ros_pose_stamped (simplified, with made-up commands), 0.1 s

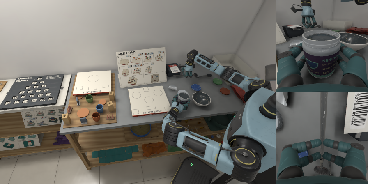R 536 -479 56, 0 0 -100, 68 -74 0, 2, tips 19 -8 107, 19 10 107, -19 9 108, -19 -10 107. L 436 -208 52, 2 -100 -9, -100 -2 0, 77, tips 19 45 131, 19 -48 131, -19 -48 131, -19 45 132. Base. Camera 263 621 918, 41 -57 -72, -80 -60 2
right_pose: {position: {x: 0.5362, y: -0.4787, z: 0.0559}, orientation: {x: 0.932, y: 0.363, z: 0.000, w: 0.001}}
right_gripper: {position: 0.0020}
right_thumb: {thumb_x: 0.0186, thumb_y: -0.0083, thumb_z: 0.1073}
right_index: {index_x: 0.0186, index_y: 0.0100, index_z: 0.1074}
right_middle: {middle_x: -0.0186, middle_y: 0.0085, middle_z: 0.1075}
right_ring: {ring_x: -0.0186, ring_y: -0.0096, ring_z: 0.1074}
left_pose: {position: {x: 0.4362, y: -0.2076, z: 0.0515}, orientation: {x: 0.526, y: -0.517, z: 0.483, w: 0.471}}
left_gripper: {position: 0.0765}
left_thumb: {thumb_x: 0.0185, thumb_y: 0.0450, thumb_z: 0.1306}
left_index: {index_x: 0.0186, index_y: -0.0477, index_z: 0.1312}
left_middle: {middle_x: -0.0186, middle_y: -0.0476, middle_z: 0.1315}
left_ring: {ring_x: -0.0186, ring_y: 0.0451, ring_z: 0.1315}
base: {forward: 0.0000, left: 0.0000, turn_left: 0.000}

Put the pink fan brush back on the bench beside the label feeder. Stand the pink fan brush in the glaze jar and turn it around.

right_pose: {position: {x: 0.5276, y: -0.4532, z: 0.0937}, orientation: {x: 0.932, y: 0.363, z: -0.001, w: 0.000}}
right_gripper: {position: 0.0001}
right_thumb: {thumb_x: 0.0186, thumb_y: -0.0008, thumb_z: 0.1022}
right_index: {index_x: 0.0186, index_y: -0.0018, index_z: 0.0985}
right_middle: {middle_x: -0.0186, middle_y: -0.0031, middle_z: 0.0986}
right_ring: {ring_x: -0.0186, ring_y: 0.0019, ring_z: 0.0987}
left_pose: {position: {x: 0.4366, y: -0.2074, z: 0.0514}, orientation: {x: 0.527, y: -0.517, z: 0.482, w: 0.472}}
left_gripper: {position: 0.0619}
left_thumb: {thumb_x: 0.0185, thumb_y: 0.0171, thumb_z: 0.1267}
left_index: {index_x: 0.0186, index_y: -0.0058, index_z: 0.1233}
left_middle: {middle_x: -0.0186, middle_y: -0.0057, middle_z: 0.1235}
left_ring: {ring_x: -0.0186, ring_y: 0.0052, ring_z: 0.1236}
